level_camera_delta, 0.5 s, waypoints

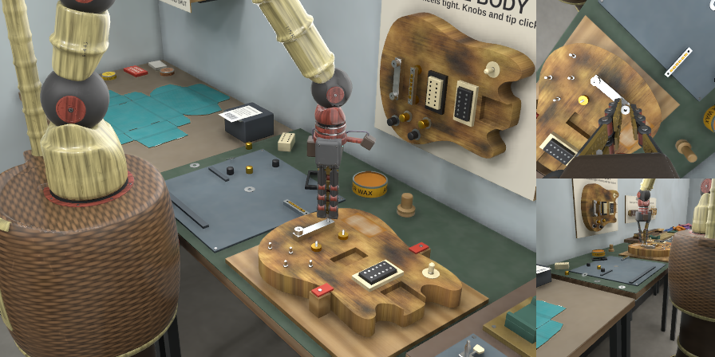R 116 766 1283, 0 100 0, 18 0 98, 15. Base. Camera 1695, -1 47 88, 100 2 0

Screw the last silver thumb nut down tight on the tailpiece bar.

R500510500500500500485 B500500500
